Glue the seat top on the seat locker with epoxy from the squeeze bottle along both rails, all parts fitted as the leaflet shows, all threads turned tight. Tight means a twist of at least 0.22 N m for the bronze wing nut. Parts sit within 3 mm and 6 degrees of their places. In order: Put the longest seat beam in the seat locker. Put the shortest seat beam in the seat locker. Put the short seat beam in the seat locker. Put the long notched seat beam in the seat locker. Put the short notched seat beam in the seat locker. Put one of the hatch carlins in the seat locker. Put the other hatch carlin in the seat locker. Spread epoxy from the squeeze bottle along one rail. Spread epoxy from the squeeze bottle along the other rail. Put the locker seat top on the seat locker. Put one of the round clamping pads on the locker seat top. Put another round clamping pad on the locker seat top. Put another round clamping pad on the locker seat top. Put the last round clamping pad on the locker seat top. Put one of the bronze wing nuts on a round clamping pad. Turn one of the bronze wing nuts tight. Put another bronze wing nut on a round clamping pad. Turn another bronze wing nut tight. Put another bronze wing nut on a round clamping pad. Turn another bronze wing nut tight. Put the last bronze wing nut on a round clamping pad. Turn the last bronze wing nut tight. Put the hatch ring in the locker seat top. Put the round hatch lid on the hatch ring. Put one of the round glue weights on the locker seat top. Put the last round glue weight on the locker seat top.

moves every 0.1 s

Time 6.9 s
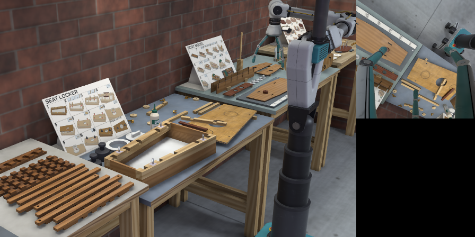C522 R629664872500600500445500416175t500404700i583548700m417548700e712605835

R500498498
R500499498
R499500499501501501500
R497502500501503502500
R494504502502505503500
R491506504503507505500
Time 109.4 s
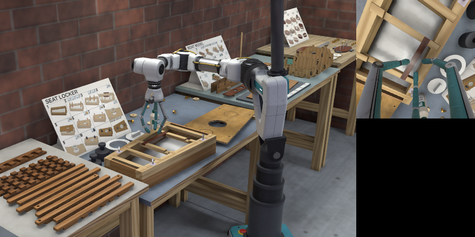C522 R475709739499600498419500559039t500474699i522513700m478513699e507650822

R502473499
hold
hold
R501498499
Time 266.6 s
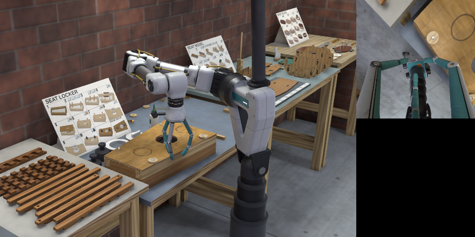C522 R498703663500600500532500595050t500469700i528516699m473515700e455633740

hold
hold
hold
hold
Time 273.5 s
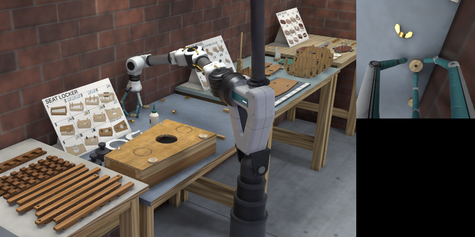C522 R440739858495600503437494577051t500468699i528516699m473516699e524646818

Rt500505500i496498500m504498500
Rt500505500i496498500m504498500
Rt500505500i496498500m504498500
Rt500505500i496498500m504498500
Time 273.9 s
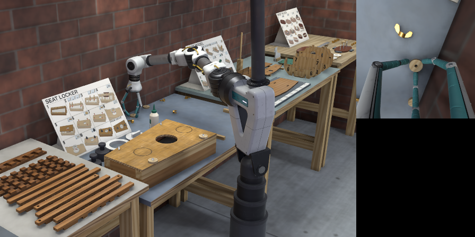C522 R440739858495600503437494577040t500473699i523513699m477513699e524646818

Rt500504500i496498500m504498500
Rt500504500i496498500m504498500
Rt500504500i501500500m501500500
Rt500503499i496498499m504498499
Rt500505499i492495498m508495498
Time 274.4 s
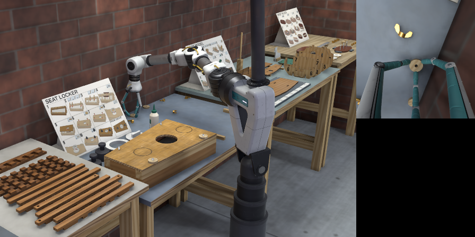C522 R440739858495600503437494577036t500477699i522513700m479513700e524646818

Rt500504499
Rt500505499i491495498
Ri492496498
Rm508497498
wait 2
R501490499
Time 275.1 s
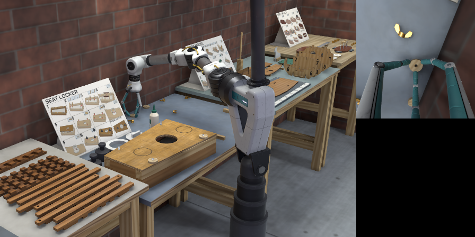C522 R440739858495600503437494577034t500477699i521512699m480511700e524646818

R501481499
R502468498
R502458498e500499500
R502452498
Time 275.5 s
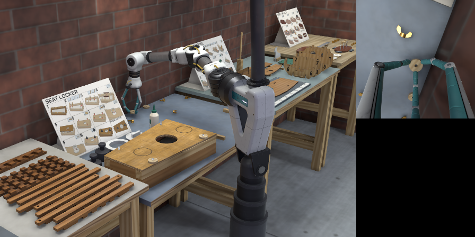C522 R440732858495600503437494577034t500477699i521512699m480511700e526644819

R501449497
R502446491
R502443482
R502442464
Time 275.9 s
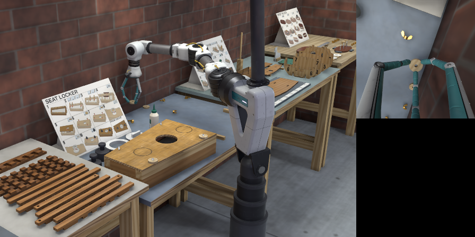C522 R440716856495600503437494577034t500477699i521512699m480511700e528642819

R501442447e507493501
R502445432e508494501
R502449423e504499501
R502458417
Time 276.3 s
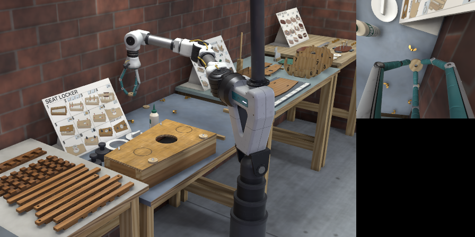C522 R440699838494600504437494577034t500477699i521512699m480511700e532640820

R502467413
R502477410
R502485407499500499500
R502491406
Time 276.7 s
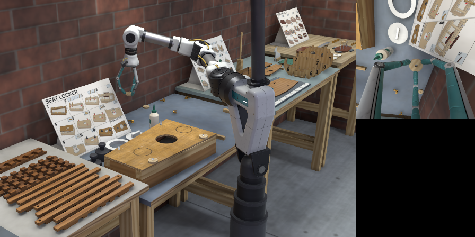C522 R440691812494600504437493577034t500477699i521512699m480511700e531639819

R502496406e472508494
R502498406m508498498e466511492
R502498405e460512489
R502498405e454513486
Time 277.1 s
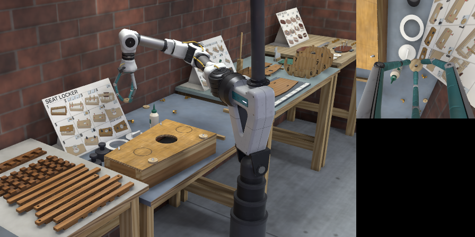C522 R440690783495600504437494577034t500477699i521512700m480512700e521642817

R503498406e448515481
R502499406
R502499406
R502499406
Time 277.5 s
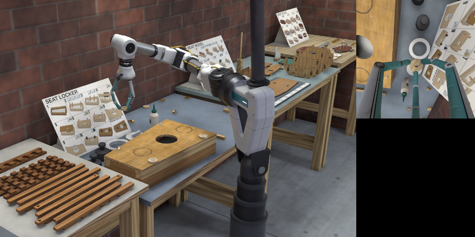C522 R440690754495600504437494577034t500477699i521512700m480512700e504647810

R502499406
R502501406
R502505407e440508447
R502515414e451500452
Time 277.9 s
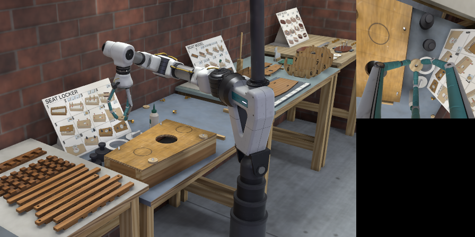C522 R440691726495600504437494577034t500477699i521512700m480512700e483652795

R503525424e462499458
R503531445e476503471
R502531464499500500500
R502522482
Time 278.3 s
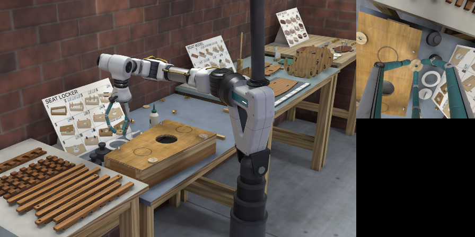C522 R441699706496600504437494578034t500477699i521512700m480512700e472652783

R502512492
hold
Rt500504499i491497498m508496498
hold
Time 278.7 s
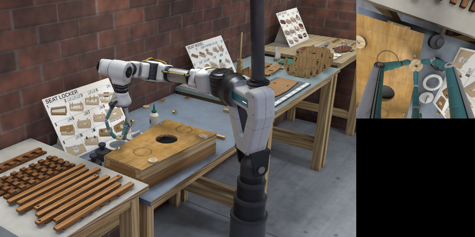C522 R441703704496600503437495578034t500477699i521512700m480512700e472653782

hold
hold
Rt500502499i493497498m506498498
hold
R501499500
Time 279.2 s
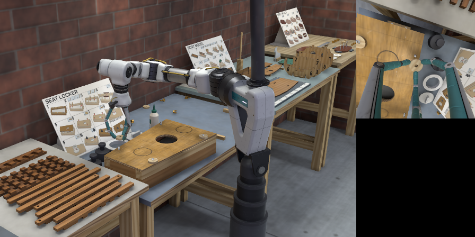C522 R441703704496600503437495578034t500477699i521513700m480512699e472653782

Ri492496498
hold
hold
R500503494501500501500
R499507489501500503500
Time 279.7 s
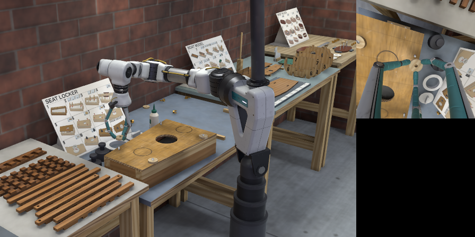C522 R441703703495600503437495578034t500477699i521512700m480512699e472653782

R499511486501500504500
R499512486
R500511490
R500509494500500502500
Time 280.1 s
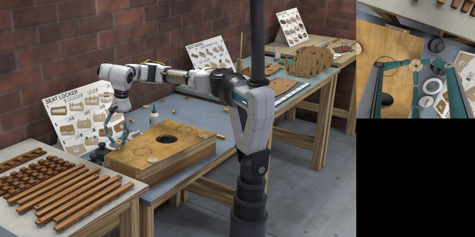C522 R440707700492600504437492577034t500477699i521512700m480512699e470655780

R501506497
hold
Rt500503500
hold
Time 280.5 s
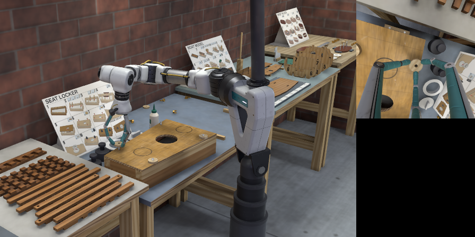C522 R440709699491600504437491578034t500477699i521512700m480512699e470655780

R501499500i492496497m507498498
hold
R501499500
R501501500t500504499
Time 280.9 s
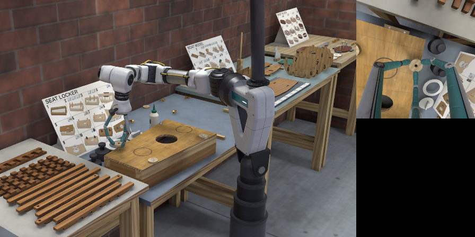C522 R440709699491600504437491577034t500477699i521512699m480512699e470655780

R501504500
R501506500m508497498
R501507500
R501507499
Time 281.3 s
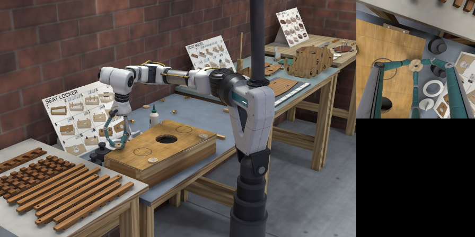C522 R439711700491600504437491578034t500477699i521512699m480512699e470656780

R501506499
R501506500
R501506500
R501507500500500499500
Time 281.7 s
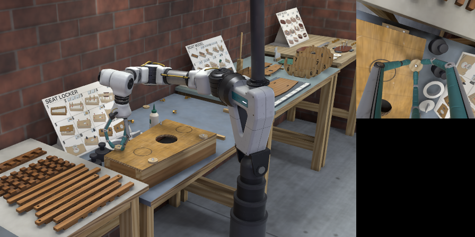C522 R439713700491600504437491577034t500477699i521512699m480512699e471657780

hold
R501503500
R501498500500500500500
R502498499
hold
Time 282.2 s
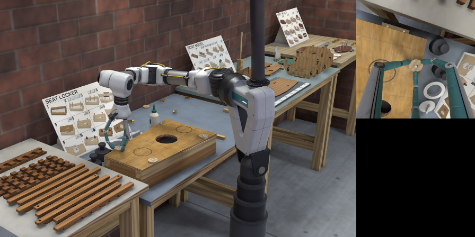C522 R439714700492600504437492578034t500477699i521512699m480512699e471657780

R502498499
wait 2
Rt500503499i493497498m506498498
Rt500501500i497499500m503499500
Rt500499500i501500500m499500500
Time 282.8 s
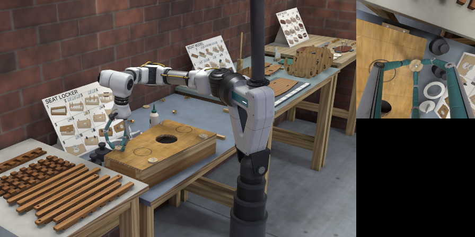C522 R439714700492600504437492578035t500477699i521512699m480512699e471657780

Rt500499500i501500500m499501500
Rt500498500i501501500m499501500
Rt500498500i502501500m498501500
Rt500495500i504502500m496502500
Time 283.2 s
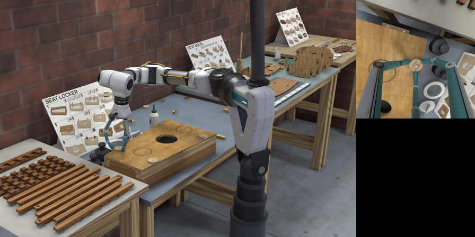C522 R439714700492600504437492578039t500474699i523513699m478513699e471657780

Rt500495500i504502500m495503500
Rt500496500
Ri501501500m498501500
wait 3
R501498500
R501497500
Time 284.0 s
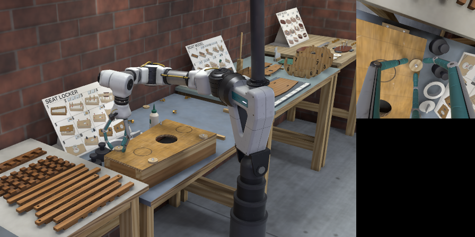C522 R439714700492600504437492577049t500469699i527516699m473516700e471657780

R501491500
R502482500t500498500i502501500m498501500
R503470508499507500500t500495500i504502500m496502500
R504459520499517501500t500499500i501501500m499501500
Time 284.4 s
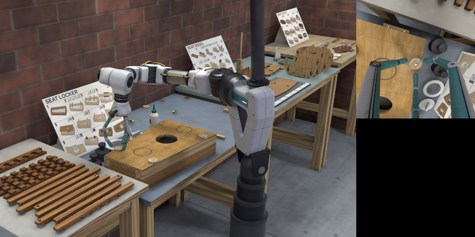C522 R440710700492600504438492578054t500466699i529517699m471517700e471656780

R507461541498531501500t500495500i505503500m495503500
R510470560497543501500t500498500i502501500m498501500
R512482574496552500500t500493500i506503500m494503500
R513490582495556500500t500499500i502501500m498501500
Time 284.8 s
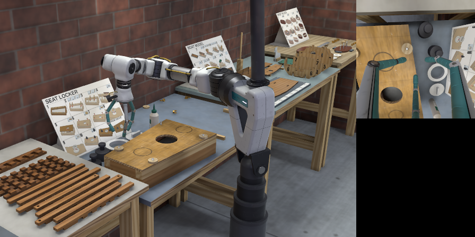C522 R441700715492600504472494596062t500462699i532519699m468519700e479652792

R513494585495557500500t500494500i506503500m494503500
R513497586496558500500t500498500i502501500m498501500
R514498586497558500500t500493500i506503500m494503500
R514498585497558500500t500498500i501501500m499501500
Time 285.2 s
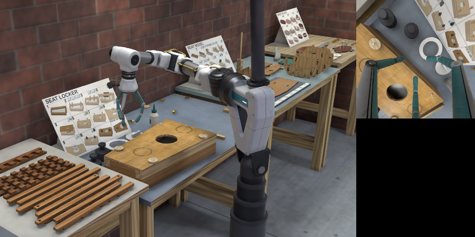C522 R445699742494600502532500595073t500457699i537521699m463521700e501648809

R514498585497558500500t500494500i505503500m494503500e573485532
R514498586497558500500t500499500i502501500m498501500
R513498586497558500500t500494500i506504500m494504500
R513499586498558500500t500499500i502501500m499501500
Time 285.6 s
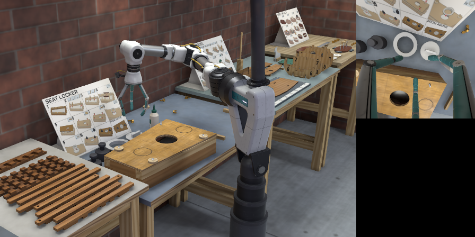C522 R449699768496600502581503558084t500452699i542524699m458524700e523643818

R513499586498558500500t500494500i506503500m495503500
R514498586498558499500t500498500i501501500m499501500e546492507
R514498587498558499500t500493500i506503500m494503500e538493504
R514498587498557499500t500498500i501501500m498501500e533497503
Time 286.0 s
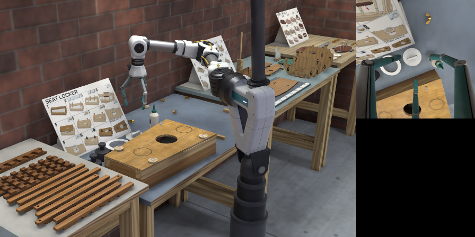C522 R452699795498600501600502500094t500446700i546526700m454526700e538640821

R513499587499557499500t500494500i506503500m494503500
R514499586500557499500t500499500i502501500m498501500
R514502588500557499500t500494500i506504500m494504500
R514506589500556499500t500498500i501501500m498501500e505498500
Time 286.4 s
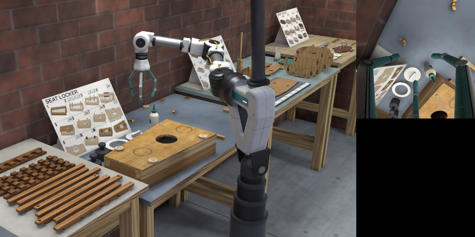C522 R456699821499600500582500443105t500441700i551529700m449529700e546638821

R514515590500550499500t500493500i505503500m494503500e498503500
R514525588501544499500t500498500i502501500m498501500e491507500
R513537584501533500500t500494500i506504500m494504500e487510500
R512548578501523500500t500490500i509505500m491505500e479513500
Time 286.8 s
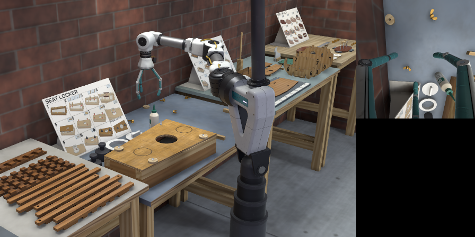C522 R459706849501600499544499410116t500436700i555532700m444532700e545639821

R512555571501513500500t500485500i513508500m487508500e476519499
R511559564t500484500i514508500m486508500
R509554554t500484500i515508500m486508500
R507545543t500484500i515508500m486508500
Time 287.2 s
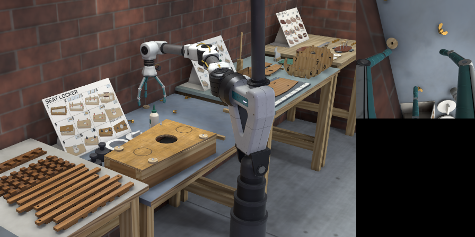C522 R462724870501600498534498406158t500414700i574543700m426543700e537645821

R505530529t500489500
R504515516
hold
hold
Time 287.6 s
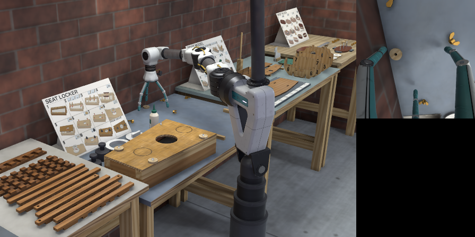C522 R463731878501600499534499406175t500403700i584548700m417548700e533647820

hold
hold
R503502496
R505505495
R505511495
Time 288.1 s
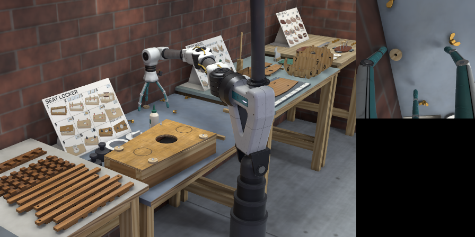C522 R464732878500600500534499406175t500403700i584548700m417548700e534647820

R504516496
R500518494
R497516492
R494510487
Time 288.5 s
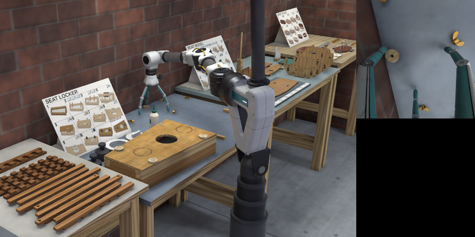C522 R464737876501600500534499406175t500403700i584548700m417548700e534649820

R492505484
R493501480
R494499478
R497498476e503504501
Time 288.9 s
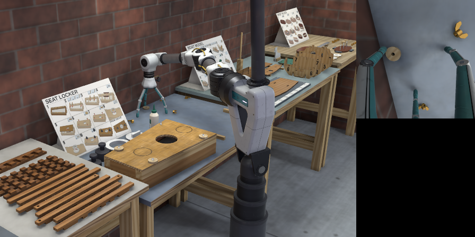C522 R461739872501600500534500406175t500403700i584548700m417548700e534648820

R499498476
R502498476
R507499478
R511499479
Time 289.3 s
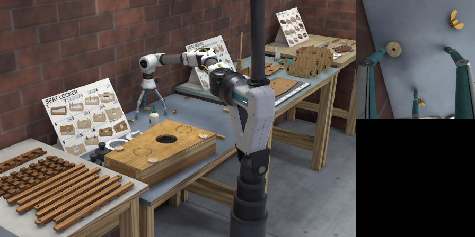C522 R461739865500600500534500406175t500403700i584548700m417548700e539648821

R514499480
R516498481
R516498482
R518498483
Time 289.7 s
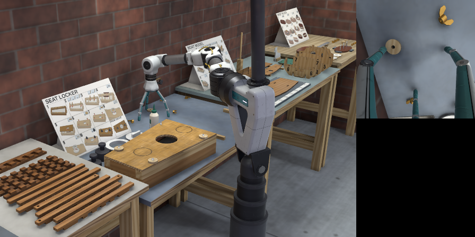C522 R465739859500600500534500406175t500403700i584548700m417548700e546647822

R519498485
R519498486
R518495487
R513487491e510501500
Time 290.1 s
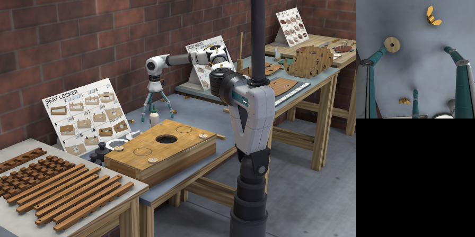C522 R471739855500600500534500406175t500403700i584548700m417548700e552645822

R507478495
R502474498
R500476499500500500500
R500483499
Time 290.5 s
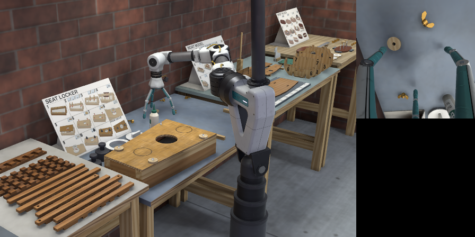C522 R472732854500600500534500406175t500403700i584548700m417548700e555644821

hold
hold
R501497499
hold
hold
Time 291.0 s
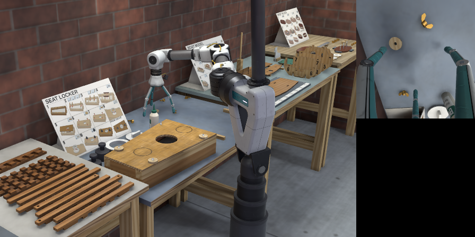C522 R472730854500600500534500406175t500403700i584548700m417548700e555643821

hold
hold
R500499499
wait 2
R500490499
R500481502t500503500i497499500m502499500
R498475518500498500500t500509500i493496500m507496500
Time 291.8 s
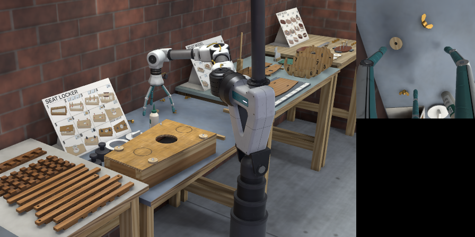C522 R472728854500600500534500406175t500404700i583547700m417548700e555642821

R496475537500497500500t500511500i490495500m509495500
R494486556500495500500t500511499i491495499m509495499e462509500
R494498563501494500500t500511499i491495499m509495499
R495509550501495501500t500512500i491495500m509495500
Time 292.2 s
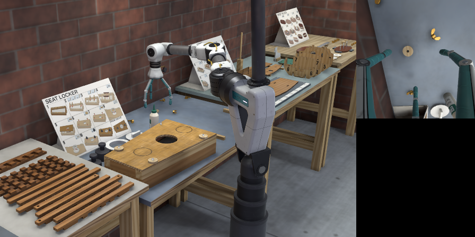C522 R470723868500600499538499407148t500420699i570540699m430540700e547643821

R498516531t500513500i490494500m510494500
R500513513t500513500i490494500m510494500
Rt500512500i490494500m510494500
Rt500513500i490494500m510494500
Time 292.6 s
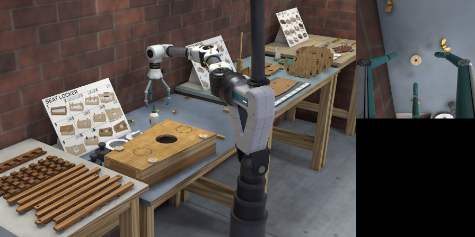C522 R469728876500600500540500409116t500437699i557533699m443533700e541645821

Rt500513500i490494500m510494500
Rt500512500i490494500m510494500
R501499499t500512500i490494500m510494500
Rt500512500i490494500m510494500
